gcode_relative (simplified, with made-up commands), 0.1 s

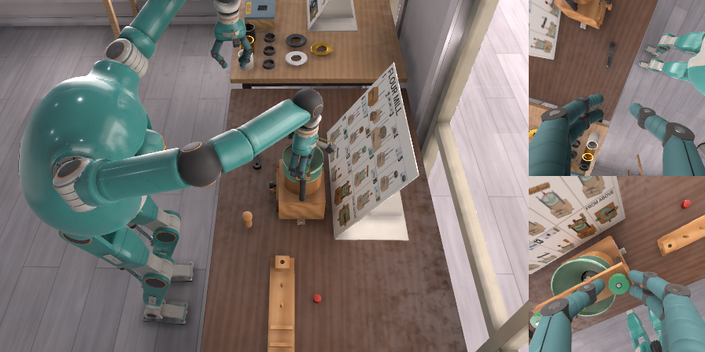R 597 -74 242, 0 1 -100, -43 -90 0, 33, tips 0 -26 146, 12 24 147, -12 24 146. L 388 245 350, -1 0 -100, -96 -29 1, 36, tips 0 26 145, 12 -26 147, -12 -26 146. Base. Camera 549 -874 1221, -5 62 -79, 100 3 -3

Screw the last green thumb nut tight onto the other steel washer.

T1 G91 G1 X0.0 Y0.0 Z0.0 A-0.1 B-0.2 C12.8 S33.0
T2 G91 G1 X0.0 Y0.0 Z0.0 A0.0 B0.0 C0.0 S35.7
